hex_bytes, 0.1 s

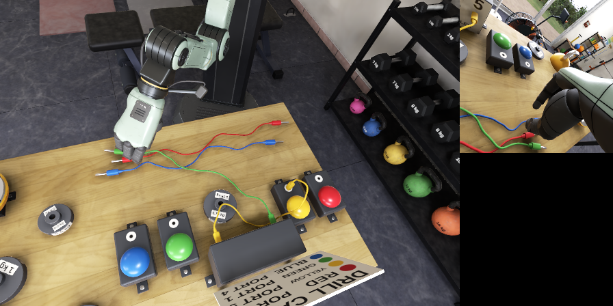R -155 581 338, -20 98 3, -32 -4 -95, 12, tips 19 35 149, 20 78 150, 8 53 89, -13 49 80. Base. Camera 679, 10 85 51, 99 -12 0

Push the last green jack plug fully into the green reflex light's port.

7117D189D7E8764754E65800800800800800800800800800800800800800800800
